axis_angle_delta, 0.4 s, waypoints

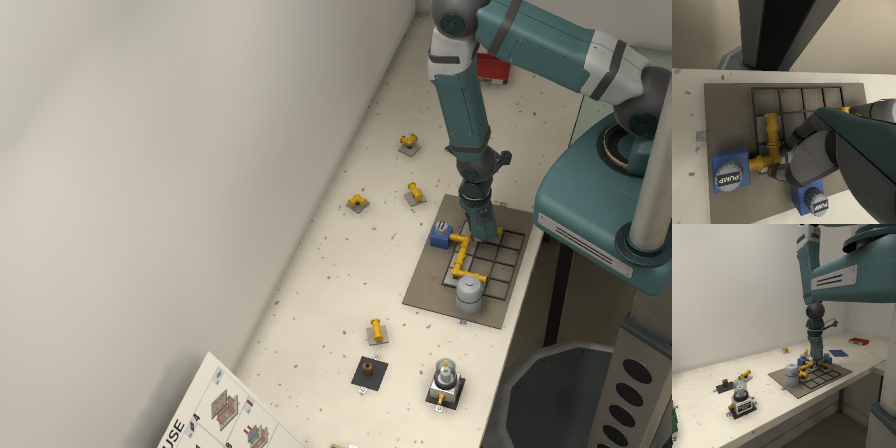R 345 79 835, 55 -25 -80, -73 32 -60, 4, tips 15 33 124, 16 61 125, 7 44 65. Base. Camera -383 1043 2315, 50 -40 -77, -71 -70 -9

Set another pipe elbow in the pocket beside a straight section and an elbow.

position: 0.0 0.0 0.0; gripper: 0.4; thumb: -0.1 -0.1 0.0; index: 0.0 0.1 0.0; middle: 0.0 0.0 0.1
base: 0.0 0.0 0.0
